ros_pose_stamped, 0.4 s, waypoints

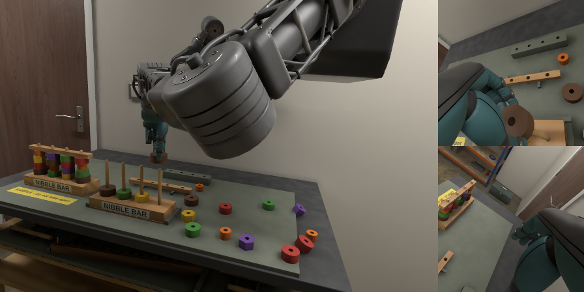R 483 -147 402, 0 0 -100, 100 0 0, 96, tips 15 -12 123, 21 106 124, 4 106 125, -13 107 122. L 423 121 203, -6 10 -99, -49 86 12, 41, tips 15 -18 124, 24 -74 126, 6 -74 126, -10 -43 56. Base. Camera 94 735 400, 24 -94 -23, -96 -26 7
right_pose: {position: {x: 0.4833, y: -0.1473, z: 0.4025}, orientation: {x: -0.707, y: -0.707, z: 0.000, w: 0.000}}
right_gripper: {position: 0.0960}
right_thumb: {thumb_x: 0.0149, thumb_y: -0.0120, thumb_z: 0.1231}
right_index: {index_x: 0.0211, index_y: 0.1056, index_z: 0.1242}
right_middle: {middle_x: 0.0039, middle_y: 0.1063, middle_z: 0.1253}
right_ring: {ring_x: -0.0126, ring_y: 0.1067, ring_z: 0.1216}
left_pose: {position: {x: 0.4233, y: 0.1215, z: 0.2028}, orientation: {x: 0.257, y: -0.965, z: -0.056, w: 0.018}}
left_gripper: {position: 0.0410}
left_thumb: {thumb_x: 0.0150, thumb_y: -0.0181, thumb_z: 0.1242}
left_index: {index_x: 0.0243, index_y: -0.0739, index_z: 0.1256}
left_middle: {middle_x: 0.0064, middle_y: -0.0745, middle_z: 0.1255}
left_ring: {ring_x: -0.0100, ring_y: -0.0431, ring_z: 0.0560}
base: {forward: 0.0000, left: 0.0000, turn_left: 0.000}

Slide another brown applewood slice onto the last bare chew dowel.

right_pose: {position: {x: 0.4834, y: -0.1474, z: 0.4026}, orientation: {x: -0.707, y: -0.707, z: 0.000, w: 0.000}}
left_pose: {position: {x: 0.4186, y: 0.1223, z: 0.1718}, orientation: {x: 0.261, y: -0.963, z: -0.057, w: 0.017}}
left_gripper: {position: 0.0262}
left_thumb: {thumb_x: 0.0160, thumb_y: -0.0341, thumb_z: 0.1212}
left_index: {index_x: 0.0229, index_y: -0.0647, index_z: 0.1239}
left_middle: {middle_x: 0.0062, middle_y: -0.0654, middle_z: 0.1229}
left_ring: {ring_x: -0.0099, ring_y: -0.0427, ring_z: 0.0560}
base: {forward: 0.0002, left: 0.0000, turn_left: 0.000}
